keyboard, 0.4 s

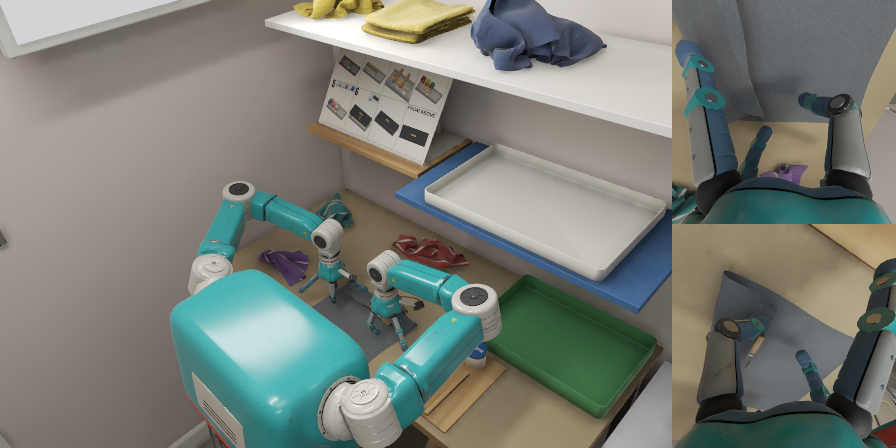R 46 1120 1037, 0 100 0, -92 0 -39, 46, tips 0 -30 123, 96 0 108, 0 30 123, -96 0 108. L -99 1116 1181, 0 100 0, -4 0 -100, 46, tips 0 30 123, 91 0 113, 0 -30 123, -97 0 108. Base. Camera 1153, -5 59 80, 100 8 0

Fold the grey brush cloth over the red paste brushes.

R> a18 r5 s17 q2 L> a20 r5 s17 q3
